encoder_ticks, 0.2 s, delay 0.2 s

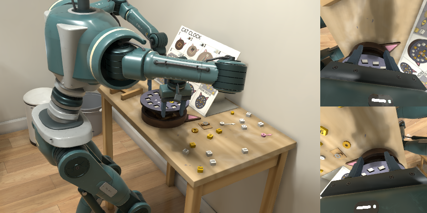R joints 94 53 -113 137 -106 65 14, 304 -142 858, 5 17 -98, -96 29 0, 61. L joints 95 32 -110 115 -88 63 -26, 365 61 857, -7 -17 -98, 96 -29 -2, 60. Torso joints 364. Base. Camera -382 -1105 1519, 48 74 -47, 85 -53 4
3116,2648,764,3611,843,2786,2203,61,3128,2409,792,3353,1045,2767,1753,60,364,0,0,2048

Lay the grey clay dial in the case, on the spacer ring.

3096,2643,760,3601,815,2762,2207,60,3115,2402,785,3350,1035,2739,1753,60,364,0,0,2048
